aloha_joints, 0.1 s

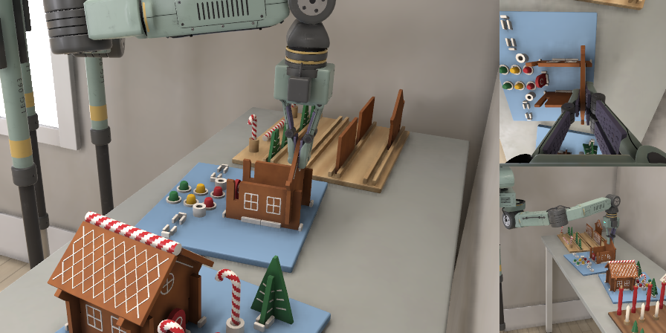R joints 63 102 -83 83 -79 98 -75, 762 -200 127, 0 -1 -100, 99 11 0, 7. Torso joints 619. Base. Camera 1005 -1017 474, -34 85 -40, 92 39 3
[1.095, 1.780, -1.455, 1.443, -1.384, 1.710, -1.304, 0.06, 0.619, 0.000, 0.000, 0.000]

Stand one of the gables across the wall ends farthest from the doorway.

[1.099, 1.766, -1.467, 1.455, -1.394, 1.694, -1.300, 0.06, 0.619, 0.000, 0.000, 0.000]
